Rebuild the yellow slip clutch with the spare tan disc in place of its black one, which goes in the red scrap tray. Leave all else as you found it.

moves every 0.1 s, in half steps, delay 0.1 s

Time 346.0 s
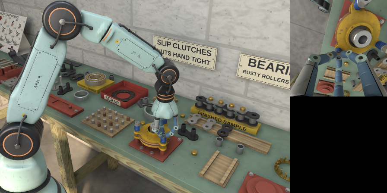C529 R518650444500600500584500554011t500486646i512506646m489507646e444542433

R502500501500610500500
R501500503500610500500
R501500503501610498500
R502500501501610498500
R502500501500608500500
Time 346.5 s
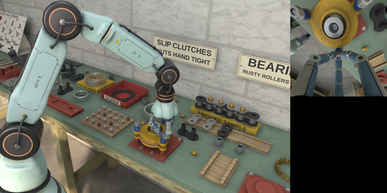C529 R518650444500600500593500464011t500486646i512506646m489507646e444542433

R502500501500610500500
R502500501501610498500
R502500501501608498500
R502500501501610498500
R502500501500610500500
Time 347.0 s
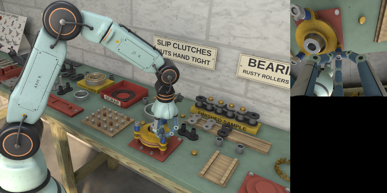C529 R518650444500600500517500402011t500486646i512507646m488507646e444542433

R502500501502608501500
R502500501501600498500
R502500501501564498500m515489491
R502500501500522500500
R502500501500504500500
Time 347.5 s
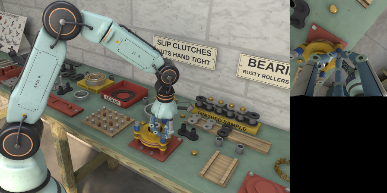C529 R518650445500600500442500419011t500486646i512507646m488507646e444542433

hold
Rt500509495i490494494m511492493
R502500501500496500500t500503499i496498498m504497498
R502500501500488500500t500499500i501500500m499500500
R502500501500452500500t500497500i502501500m497501500
R500500500500414500500t500495500i504502500m496502500
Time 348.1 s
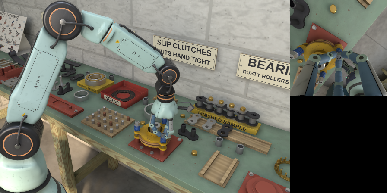C529 R518650445500600500444500417014t500486646i513508646m487507647e444542433

R500500500500398500500t500494500i506503500m495504499
R500500500500392500500
R500500500498394499500i503501500m498502500
R500502500498394499500i501500500
R500502500500394500500
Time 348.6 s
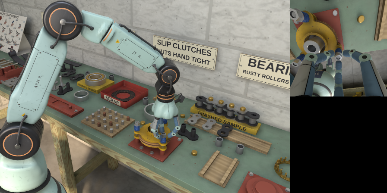C529 R518650445500600500532500405027t500479646i519511646m481511646e444542433

R500500500500394500500
R500500500500396500500
R500500500499394502500
R501500498499392502500
R500500500500392500500
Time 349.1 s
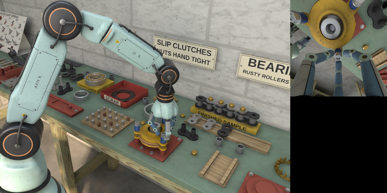C529 R518650445500600500597500476027t500479646i519511646m481511646e444542433

R500500500500394500500
R500500500498394499500
R500502500498394499500
R500502500500400500500
R500500500500438500500
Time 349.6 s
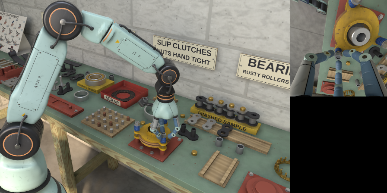C529 R518650445500600500572500570027t500479646i519511646m481511646e444542433

R500500500500478500500
hold
hold
R500500500500504500500t500504500i496498500m504498500
hold
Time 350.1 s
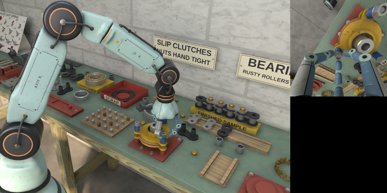C529 R518650445500600500549500587027t500479646i519511646m481511646e444542433

R498498499500504500500t500504500m504497500
R498498499500508500500t500504500i496498500m504497500
R500500500500514500500t500504500i496498500m504497500
R500502500500524500500t500504500i496498500m504498500
R500500500500542500500t500501500i499500500m501500500
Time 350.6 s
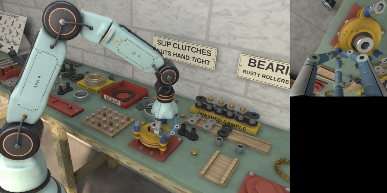C529 R518650445500600500556500583015t500484647i514508647m486508647e444542433

R500500500500556500500t500505497i493496496m507496496
R502502501500556500500i492496496m507494496
R502502501500552500500t500508497i490496495m509493495
R500500500500550500500t500509497i489496495m509493495
R500500500500550500500t500510496i488496494m510492494
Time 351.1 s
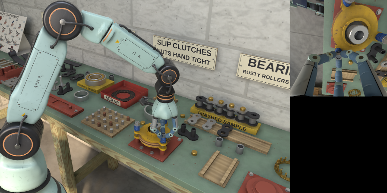C529 R518650445500600500587500550013t500485646i513506646m488507646e444542433

R500500500500548500500t500510495i487495494m511491493
R500502500500548500500t500511495m512490493
R500502500500550500500t500512494i486495493m513489492
R500500500500550500500
R502500501500550500500t500513493i484494492m515488490
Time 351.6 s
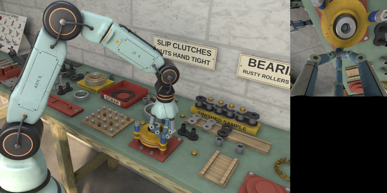C529 R518650444500600500600500505011t500486647i512506646m489508647e444542433

R502502501500550500500t500514493i483494491m515487489
R502500501501550498500t500515492i482494490m516486489
R500500500500548500500t500516492i481494490m516485488
R502500501500550500500t500517491i479494489m517484487
R502502501500548500500t500518490i477494487m517483486
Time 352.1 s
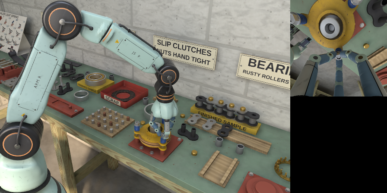C529 R518650444500600500591500459011t500486647i513505646m490508646e444542433

R502502501500536500500m518482486
R502500501500524500500t500519489i476493486m519482485
R502500501500518500500t500520489i475493485m520481484
R502500501500516500500t500521488i474492484m520480483
R502500501500516500500i473492483m521479482
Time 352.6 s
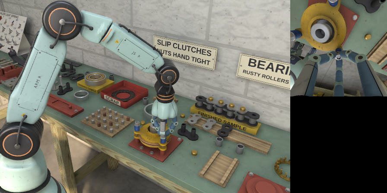C529 R518650444500600500574500433011t500486647i513505646m490508646e444542433

R502500501500518500500t500522487i471492482m522478481
R502500501500518500500t500523486i471492481m522478480
R502500501500518500500t500524485i470491480m523477479
R502500501500516500500i469491479m524477478
R502500501500516500500t501525484i468491478m524476477
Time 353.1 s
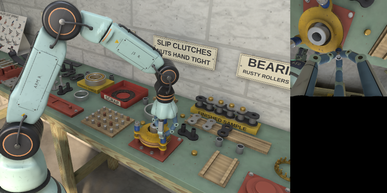C529 R518650444501600500563500422011t500486646i513505646m490508646e444542433

R502500501500518500500t501526484i467490477m525475476
R500500500500496500500t501526483i466490476m526474475
Rt501527482i465490474m526474473
hold
Rt501528481i464489472m528474471
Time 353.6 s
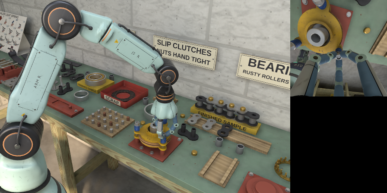C529 R518650444501600500560500420010t500486646i513505646m490507646e443542433

hold
Rt500518490i476492485m520485485
Rt500503499i495499498m503497498
R502498501t500498500i501501500m498501500
Rt500496500i503502500m497501500
Rt500494500i504503500m494502500
Rt500494500i505505500m493502500
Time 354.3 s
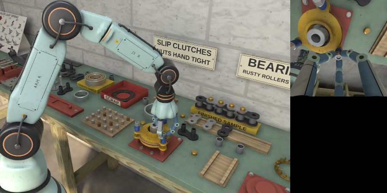C529 R518650445501600500560500420019t500482647i516507646m486510647e444542433

R498494499t500497500i503504500m495502500
R498480499m498501500
R500472500500494500500
R501476503499480502500
R503482511499460502500
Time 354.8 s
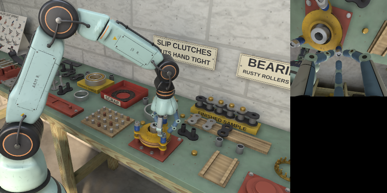C529 R518646445501600500563500422027t500478647i519511646m481511647e442541432

R505490531500430500500
R508496549500406500500
R507500557500392500500
R508500559500390500500
R508500561500386500500
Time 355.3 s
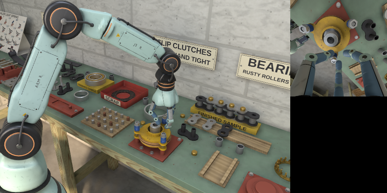C529 R519644456500600500600500490027t500478647i519511646m481511647e443542434

R508500561500388500500
R508500561500388500500
R507500557500388500500
R507504551500396500500
R505510537502414501500
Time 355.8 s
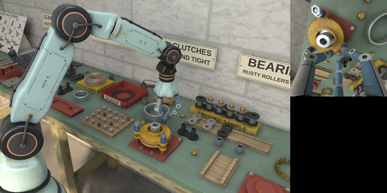C529 R521644472500600500557500582027t500478647i519511646m481511647e447546440

R502518520502444501500
R500522506500472500500
R500526500
R500524500
R500512500
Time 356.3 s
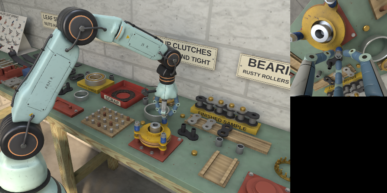C529 R522649476499600500524500597027t500478647i519511646m481511647e450549443

hold
hold
R501500498500502500500t500505500i497498500m504497500
R499500497500504500500
R498500499500504500500t500505500i496498500m504497500
R500500500500504500500t500505500i496498500m505497500
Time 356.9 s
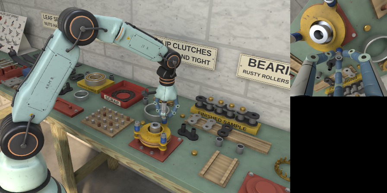C529 R522650475499600500526500597021t500482647i517510646m484509647e450549443

R500500500500506500500t500505500i496498500
R500500500500510500500t500500499i496498500m505497500
R500500500500522500500t500506497i494496497m507495496
R500500500500532500500t500517491i481489487m521488486
R500500500500540500500t500527484i470483476m531482474
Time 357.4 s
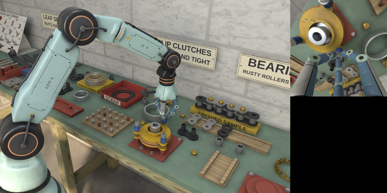C529 R522650475500600500536500593014t500485647i514507647m488508648e450549443

R500500500500546500500t500528481i467483472m532480470
R499500502500550500500t500522486i472486479m525484479
R499500502500550500500t500519489i476488484m521485484
R499498502500550500500t500522487i473487480m524483480
R499498502500550500500t500524485i470485477m526481477
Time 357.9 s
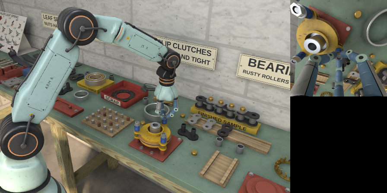C529 R522650475500600500571500570009t500487646i513506645m491507646e450549443

R499500502502550501500t500527482i467484473m529480473
R499500502502550501500m529479473
R501498503500550500500m528479473
R501498503500550500500i466485473m528478473
R501498503500550500500
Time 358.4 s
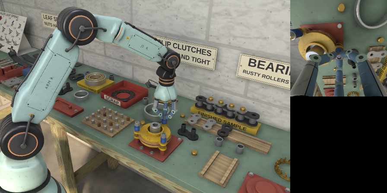C529 R521650475500600500597500525009t500488646i513505645m491508645e450549443

R501498503500550500500
R501498503500550500500
R501498503502548501500i466487473m527477473
R501498503502536501500
R503498503500524500500t501527482i464488472m525475473
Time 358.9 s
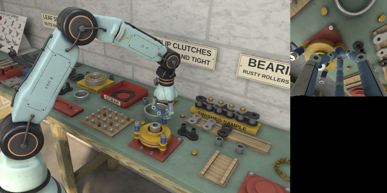C529 R521650475499600500598501481010t500487646i514504645m492509645e450549443

R503498503500518500500
R503498503501518498500t501527482i464489472m525473474
R500500500500496500500
Rt501527482i463490472m523472474
hold
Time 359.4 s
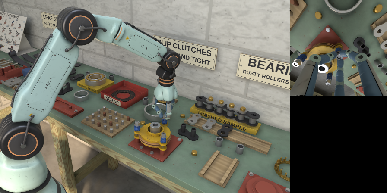C529 R521650475500600500596500472010t500487646i514504645m493510645e450549443

hold
Rt501527482i463491472m523471474
Rt501521487i470489479m521478480
R500500500500502500500t500507496i489497495m507492495
R500498500t500499500i501500500m499500500
Rt500497500i502502500m497502500
Rt500496500i503503500m496502500
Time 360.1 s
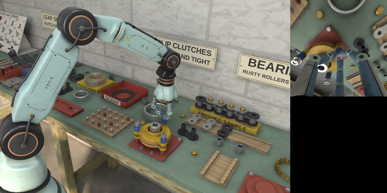C529 R521650475499600500596501473015t500485646i517505646m490511646e450549443

Rt500494500i503505500m492502500
R500498500i503506500m493500501
R500486500i500503500
R500474500500498500500
R498472499500488500500m498499500
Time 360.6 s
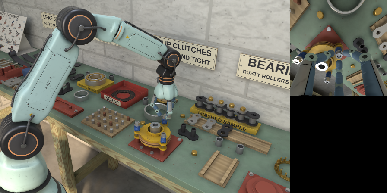C529 R521647475499600500596501474026t500479646i519510646m483511646e449548442

R492478498500474500500
R472486489500448500500
R450494480500422500500
R435496473500406500500i500501500
R429498471499400502500
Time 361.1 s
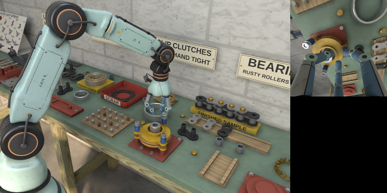C529 R514644472500600500598500520026t500479646i519510646m481510646e443544440

R426500470499394502500
R427500471500396500500
R438504476500408500500
R454508481499422502500
R476516490499448502500
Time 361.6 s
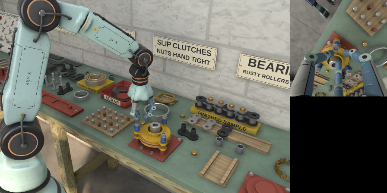C529 R495644464500600500543500590027t500479646i519511646m481510646e428537433

R492524498499474502500
R498526499500490500500
R500522500
R500512500
R500504500
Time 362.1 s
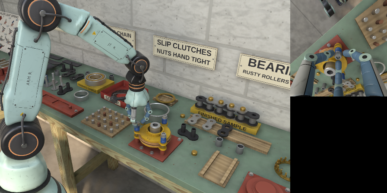C529 R493650464499600500525500597027t500479646i519511646m481510646e428537433

hold
hold
Rt500504500i497498500m504498500
R501502498500504500500
Rt500504500
R501500498499504502500t500504500i497498500m504498500
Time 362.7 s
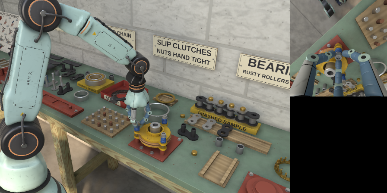C529 R493650463499600500527500596019t500483646i516509646m485509646e428537433

R500500500500508500500t500504500i497498500m504498500
R502500501500512500500t500504500i497498500m504498500
R500500500500528500500t500499500i497498501m499500500
R500500500500544500500t500505498i495497498m506496497
R499500502500550500500t500517491i481490488m519488487
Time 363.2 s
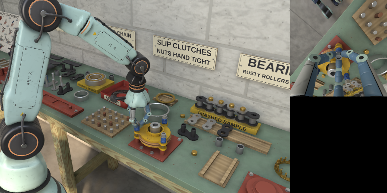C529 R493650463499600500542500591015t500484647i514507647m487508647e429537433

R500502500500552500500t500522487i475487481m526485481
R500500500500550500500t500521488i476488483m524486483
R502500501500550500500
R501500503500550500500
R501500503499550502500t500521487i475488482m524485482
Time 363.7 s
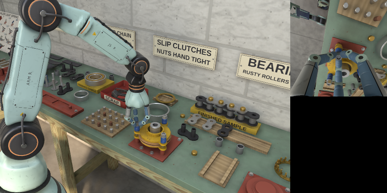C529 R493650463500600500580500561010t500486646i512505645m489506645e428537433

R502500501499550502500t500524485i472487479m527484479
R502500501500548500500t500526483i469485476m529482475
R500500500500548500500t500528482i468485474m530481474
R502500501500550500500
R501500503500550500500t500527482
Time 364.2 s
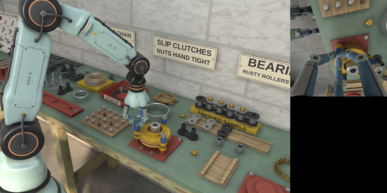C529 R493650463499600500598501518010t500487646i513505645m490507645e429537433

R501500503500550500500
R501500503500550500500
R501500503500550500500i467486474m529479474
R501500503500550500500
R501500503500548500500i466488473m528477474
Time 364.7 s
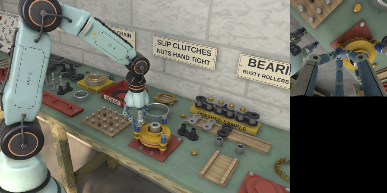C529 R493650463499600500594501467010t500487646i514503645m492509645e429537433

R503500503500536500500
R503500503500524500500i463491473m525475474
R503500503500518500500
R502500501500498500500t501527482i462493472m524473474
hold
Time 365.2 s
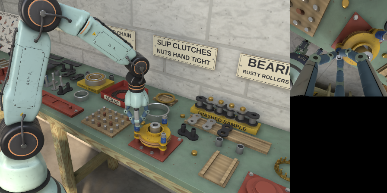C529 R493650463499600500586501448011t500487646i515501645m493510645e428537433

Rt501527482i461494472m524472474
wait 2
Rt501524485i464491474m524477476
Rt500510495i484498493m510490493
Rt500499500i501500500m499500500
R501498503t500497500i502502500m498501500
R501486503t500496500i504502500m496502500
R500474500t500486499i511510500m485506500
R498468499500492500500t500477500i516514501m475510500
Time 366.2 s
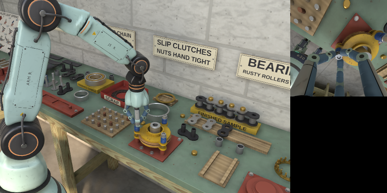C529 R493649463499600500587501451018t500483646i518503645m489512646e428536433

R498464499498480499500t500482500i513513501m481507501
R500450500498460499500t500491501
R502434501500442500500t500499500
R500426500500432500500i501502500m499500500
R500428500500432500500
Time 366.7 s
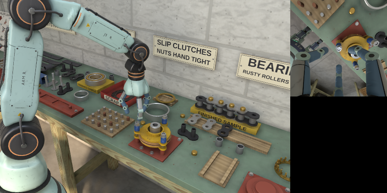C529 R493636463500600500598500478059t500462647i533518647m468520646e422534430

R500444500500448500500
R500466500500468500500
R500486500499486502500
hold
R502502501500500500500
